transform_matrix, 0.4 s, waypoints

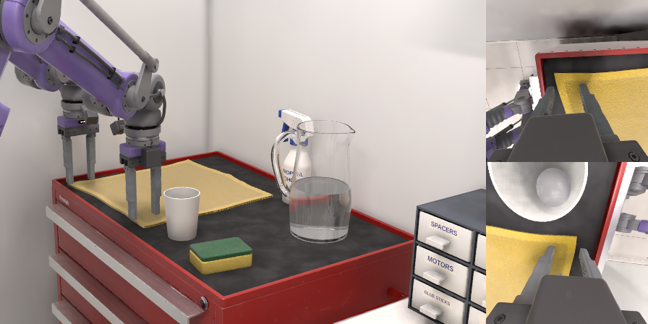R 408 117 818, 0 0 -100, -100 -4 0, 40. L 394 390 817, 0 0 -100, 100 4 0, 40. Camera -253 -1147 1350, 55 78 -29, 82 -57 2
right matrix: 0.044 -0.999 0.002 0.408 -0.999 -0.044 0.004 0.117 -0.004 -0.003 -1.000 0.818; gripper: 0.040
left matrix: -0.043 0.999 -0.003 0.394 0.999 0.043 0.000 0.390 0.000 -0.003 -1.000 0.817; gripper: 0.040

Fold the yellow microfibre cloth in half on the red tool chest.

right matrix: 0.037 -0.999 0.003 0.414 -0.999 -0.037 -0.004 0.119 0.004 -0.003 -1.000 0.807
left matrix: -0.049 0.999 0.006 0.396 0.999 0.049 0.002 0.392 0.001 0.006 -1.000 0.806
